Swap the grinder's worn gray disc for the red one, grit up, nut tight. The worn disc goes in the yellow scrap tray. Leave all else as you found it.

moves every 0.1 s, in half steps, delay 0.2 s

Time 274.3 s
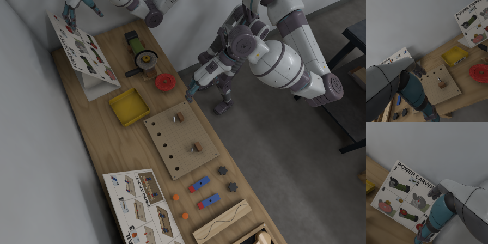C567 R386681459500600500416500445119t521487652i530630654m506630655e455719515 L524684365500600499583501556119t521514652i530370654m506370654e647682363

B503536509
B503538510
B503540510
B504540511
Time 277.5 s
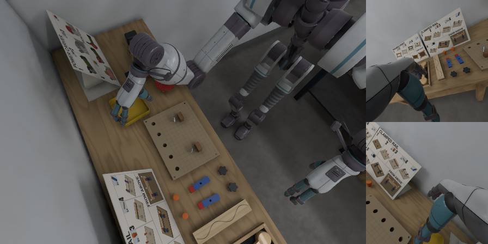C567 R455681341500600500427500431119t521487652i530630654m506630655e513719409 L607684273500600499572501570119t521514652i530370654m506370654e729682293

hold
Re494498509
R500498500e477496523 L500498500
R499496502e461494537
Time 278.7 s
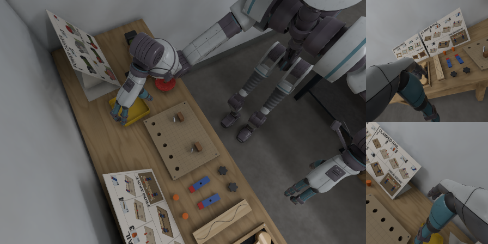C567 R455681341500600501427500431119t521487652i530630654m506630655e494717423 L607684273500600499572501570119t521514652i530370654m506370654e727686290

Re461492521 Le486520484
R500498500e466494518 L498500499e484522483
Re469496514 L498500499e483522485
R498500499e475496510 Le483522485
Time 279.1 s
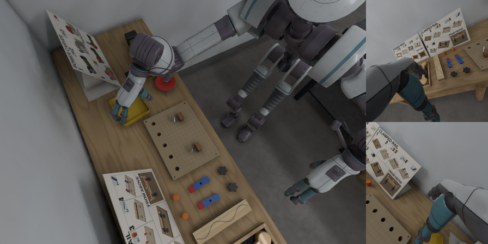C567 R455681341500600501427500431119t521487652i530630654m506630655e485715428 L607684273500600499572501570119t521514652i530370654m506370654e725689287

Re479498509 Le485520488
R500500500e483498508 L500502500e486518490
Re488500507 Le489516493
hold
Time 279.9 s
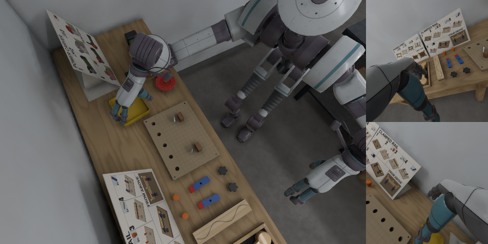C567 R455681341500600500428500431119t521487652i530630654m506630655e478714431 L607684273499600499572501570119t521514652i530370654m506370654e720696283

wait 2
Ri502500500m501500500
Ri503500500m502500500
Ri503500500m503500500
R500500500
hold
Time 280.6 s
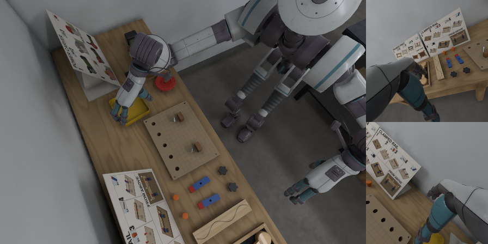C567 R455681341500600500428500431119t521486652i532629654m507630655e478714431 L607684273499600499572501570119t521514652i530370654m506370654e720696283

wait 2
R514466508t500501500i500496501m500498500e478456521
R529432516t500505501i500492501m500495500e462414540
R537410525t500508501i500490501m500492500e461392545
R539410523t500510501i501490500m500490500e471394540
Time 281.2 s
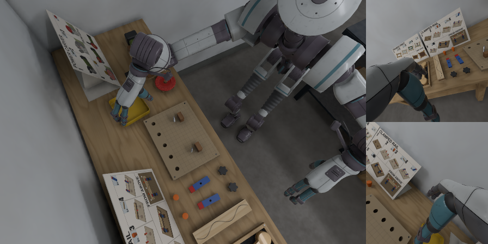C567 R456680341500600500428500431119t521487652i533628654m509630655e477712433 L607684273500600499572501570119t521514652i530370654m506370654e720696283

R539412523t500510501i501490500m500489500e477396537
R538414521t500510500i500490500m500489500e483398531
R536414520t500511500i500489500m500489500e488402528
R534420520t500511500i500489500m500489500e494410523
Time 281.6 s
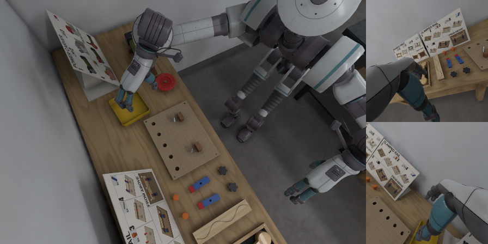C567 R464662346499600500428500431099t522498653i534615655m509619654e470690441 L607684274499600499572501570119t521514652i530370654m506370654e720696282

R523446515t500510500i500490500m500489500e498440516
R509478506t500510500i500490500m500489500e500476508
Rt500510500i500495500m500495500e499498502
Rt500508500i500496500m500495500
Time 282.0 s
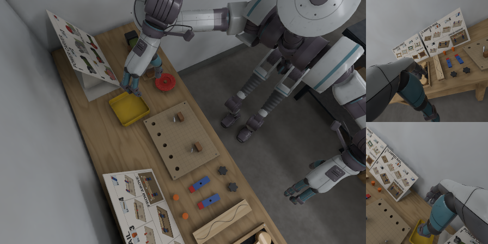C567 R471646350499600500427500431072t522510653i534601655m509605654e468673445 L607684273499600499572501570119t521514652i530370654m506370654e719696282

Rt500502500m500496500
Rt500498500m500499500
Rt500505499i500496499m500497499
Rt500500499i500500499m501500500
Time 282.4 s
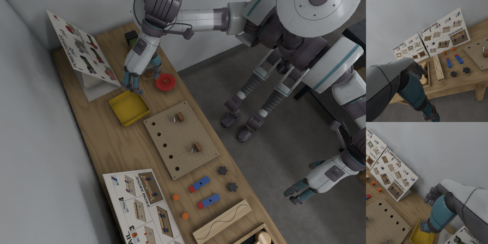C567 R470647350500600500428500431057t522520653i534596655m509598655e468672446 L607685273500600499572501570119t521514652i530370654m506370654e719697282

R496502501t500506499i500498499m500496499
R494502500498498501500t500499500i500502500m500500501
R489502501494496500500
R487502503493494502500e498510524
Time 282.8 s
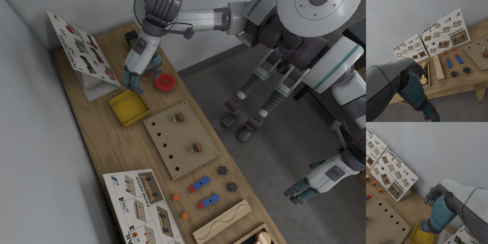C567 R471646350500600500428500431053t522521653i534593654m509596654e468672446 L607684274499600499572501570119t521514652i530370654m506370654e719697282

R482502505491494504500e498510531
R479502507491492504500e497512532
R476504506488490505500e498518539
R473504507486490507500e498522539
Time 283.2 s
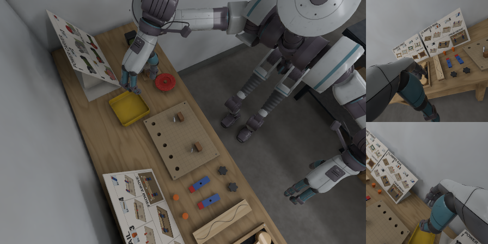C567 R468647350498600495430496429053t522521653i534594654m509595655e468674450 L607684273499600499572501570119t521514652i530370654m506370654e720696282

R470498511483490508500e499520549
R470500512483488508500e500522554
R467494516482488512500e501520556
R466496520482488514500e503526559
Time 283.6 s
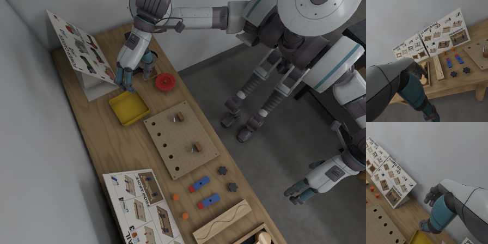C567 R462647351495599486436486425054t522521653i534594654m509595655e467678458 L607685273499600500572501570119t521514652i530370654m506370654e720696282

R464492519479488515500e505526566
R463488521477488517500e508522571
R465488524476488518500e510522571
R466486526476490520500e513522576
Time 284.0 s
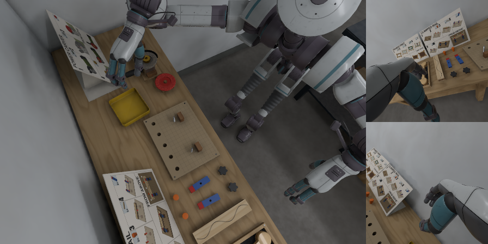C567 R456646354488596475443473422054t522521653i534594654m509595655e468682470 L607684273499600499572501570119t521514652i530370654m506370654e720696282

R470486525476492520500e515518575
R476488520474494518500e518516578
R480494513474494514500e520516572
R489504503471496509500e521518568
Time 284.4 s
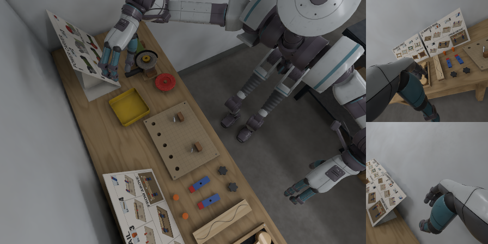C567 R448642358477587457456451425054t522521653i534594654m509595655e470686484 L607684273499600499572501570119t521514652i530370654m506370654e720696282

R495516495468496502500e522518564
R507528483467494493500e522518558
R515540477467492485500e522516556
R524556473465490478500e523516552
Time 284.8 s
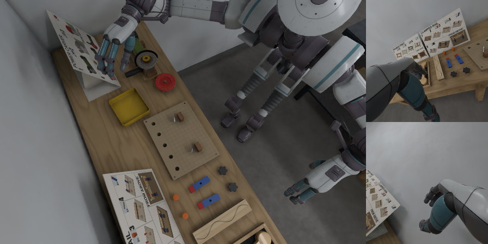C567 R445641359473577442462436433054t522521653i534594654m509595655e474689498 L607684274499600499572501570119t521514652i530370654m506370654e720696282

R526570480466490472500e526514557
R525584492469488469500e531510562
R513588514473490470500e536498572
R496588538481494478500e541484577
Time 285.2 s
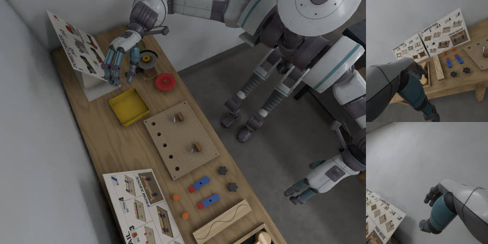C567 R450651353486562423456426449054t522521653i534594654m509595655e479692509 L607684273499600499572501570119t521514652i530370654m506370654e720696282

R479584561491498487500e546472583
R467572574499500498500e547456579
R462564581505502505500e548444575
R460558585509504511500
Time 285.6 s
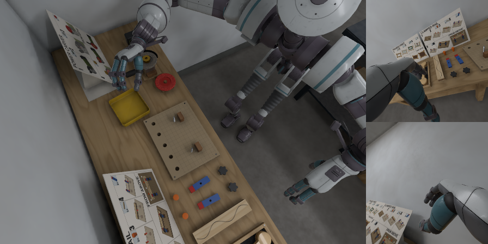C567 R450668359499552414446427457054t522521653i534594654m509595655e487690525 L607684273499600500572501570119t521514652i530370654m506370654e720696282

R464552586513504512500
R471548583517502513500
R477544583519500515500
R487544579521498514500
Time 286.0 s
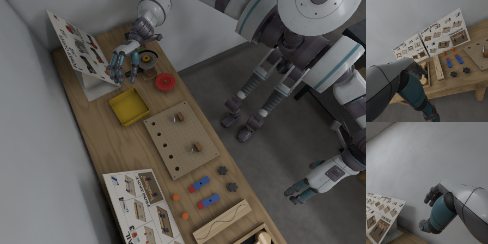C567 R442680376494556417450426454054t522521653i534594654m509595655e496678539 L607684273499600500572501570119t521514652i530370654m506370654e720696283

R492542576522496512500e545414533
R497540574524494511500e541416524
R500538570525492509500e539410515
R503534567526492509500e536404506
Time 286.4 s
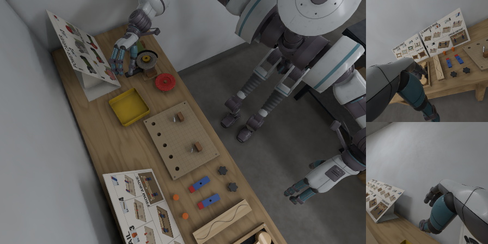C567 R438688391488564424457428446054t522521653i534594654m509595655e505661548 L607684274499600499572501570119t521514652i530370654m506370654e720696282

R508534562527490507500e532404496
R510528561528488505500e531406492
R513528558528488503500
R514526556529488502500
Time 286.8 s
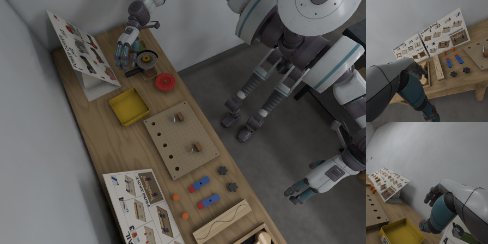C567 R438696407487576437466436431054t522521653i534594654m509595655e513644550 L607684273499600499572501570119t521514652i530370654m506370654e720696282

R515526552529488502500
R514524549529488500500e519422470
R515520545527488499500e515430467
R515516545525488499500e516430465
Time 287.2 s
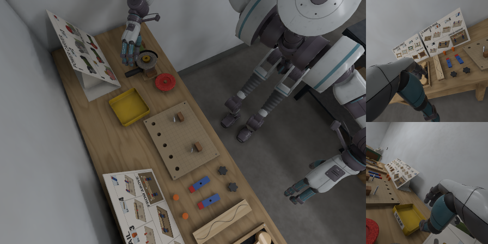C567 R441703419489587451474450417054t522521653i534594654m509595655e518627546 L607684274500600499572501570119t521514652i530370654m506370654e720696282

R515514543525488499500e513432460
R516514540526490497500e510440461
R515512535524490496500
R514510533524490496500
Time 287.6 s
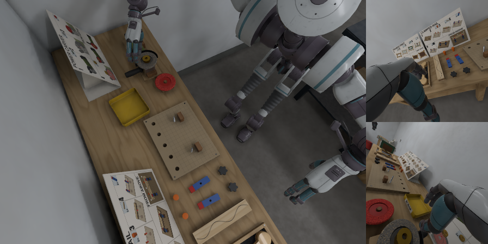C567 R444706427492593465481464409054t522521653i534594654m509595655e521614540 L607684273500600499572501570119t521514652i530370654m506370654e720696282

R512508532522492496500
R511506528519494497500e505462466
R510506523518494496500
R509504521515494498500
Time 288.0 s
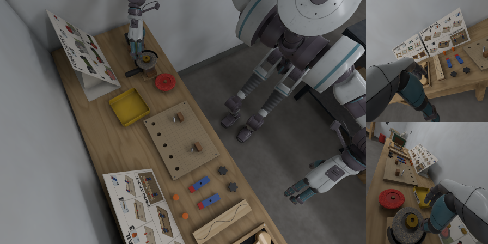C567 R447709436497598482487482402054t522521653i534594654m509595655e523603532 L607684273500600499572501570119t521514652i530370654m506370654e720696282

R507504519513494497500
R507502514511496497500
R505502512509498498500
R504500509506498500500
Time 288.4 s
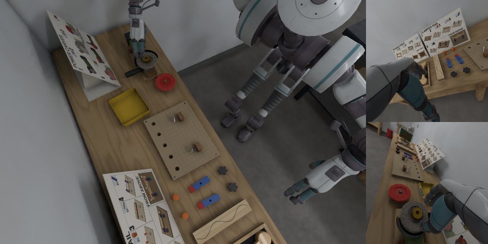C567 R449710441498600493491493401054t522521653i534594654m509595655e524597527 L607684273500600499572501570119t521514652i530370654m506370654e720696282

hold
hold
R500500500501500498500
hold
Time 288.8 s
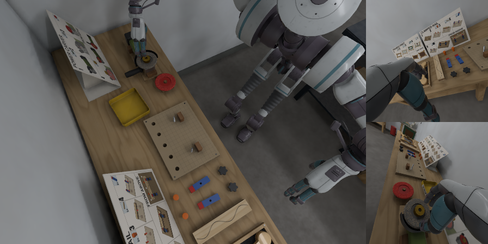C567 R450710443499600497493497400054t522521653i534594654m509595655e525595524 L607684273500600499572501570119t521514652i530370654m506370654e720696282

hold
R505514491
R507526481
R509532475
